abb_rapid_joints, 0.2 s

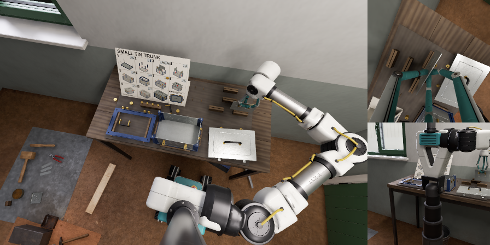R joints 96 45 -95 110 91 -87 -120, 569 -179 154, 2 0 -100, -100 -7 -2, 0, tips 0 -8 199, 4 2 199, -3 2 199. Torso joints 399. Base. Camera 44 8 1049, 34 11 -93, 29 -96 -1
MoveAbsJ [95.7,45.2,-94.9,110.1,91.2,-87.1,-119.6], vmax, fine, tool0;
g_MoveTo 0.0;
Set_thumb [0.0,-7.6,198.6];
Set_index [4.2,2.1,198.7];
Set_middle [-3.4,2.1,199.1];
Set_torso [399.4];
Set_base [0.0,0.0,0.0];

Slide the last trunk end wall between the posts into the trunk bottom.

MoveAbsJ [98.7,41.9,-93.0,113.6,94.7,-89.7,-107.2], vmax, fine, tool0;
g_MoveTo 16.3;
Set_thumb [0.0,7.1,192.6];
Set_index [-14.8,-8.6,189.0];
Set_middle [16.1,-8.7,189.2];
Set_torso [400.4];
Set_base [-0.1,0.0,0.0];
